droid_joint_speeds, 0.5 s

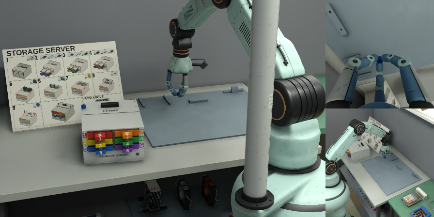R joints 16 43 81 2 51 -123, 567 -159 102, 1 0 -100, -27 96 0, 10, tips 0 -13 147, 11 7 146, -12 7 147. Torso joints 317. Base. Camera -541 931 763, 67 -61 -43, -67 -75 2

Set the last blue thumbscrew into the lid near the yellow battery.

[-0.40, -0.27, 0.29, -0.04, -0.02, -0.71, 1.00, 0.000, 0.000, 0.000, 0.001, 0.000, 0.001, -0.002, 0.002, 0.000, 0.000, 0.000, 0.000, 0.000]
